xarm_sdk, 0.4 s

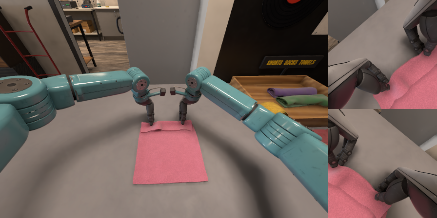R 585 -86 839, -47 9 -88, 88 1 -47, 0, tips 15 35 125, 21 50 126, 5 50 126. L 577 59 840, -47 -10 -88, -88 -1 47, 0, tips 16 -38 125, 22 -50 126, 6 -50 126. Base. Head 0 43. Camera 186 0 1285, 73 0 -68, 0 -100 0
right.set_servo_cartesian([585.0, -86.2, 839.3, -151.7, -4.7, 88.0])
right.set_gripper_position(0)
right.move_thumb(15.1, 35.2, 125.3)
right.move_index(21.4, 50.3, 125.6)
right.move_middle(5.2, 50.0, 126.4)
left.set_servo_cartesian([577.2, 58.9, 840.0, 151.6, -4.7, -86.5])
left.set_gripper_position(0)
left.move_thumb(16.0, -37.5, 125.3)
left.move_index(21.8, -50.3, 125.6)
left.move_middle(5.7, -49.8, 125.8)
base.move(0.0, 0.0, 0.0)
head.move(0.0, 42.9)

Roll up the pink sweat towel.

right.set_servo_cartesian([585.5, -86.1, 849.5, -159.7, -5.1, 88.7])
right.move_thumb(19.6, 72.0, 107.6)
right.move_index(18.5, 28.3, 114.5)
right.move_middle(5.0, 36.3, 118.2)
left.set_servo_cartesian([577.6, 58.8, 850.0, 159.5, -5.2, -86.8])
left.set_gripper_position(3)
left.move_thumb(19.6, -73.9, 107.3)
left.move_index(18.1, -26.2, 112.6)
left.move_middle(4.8, -37.1, 118.5)
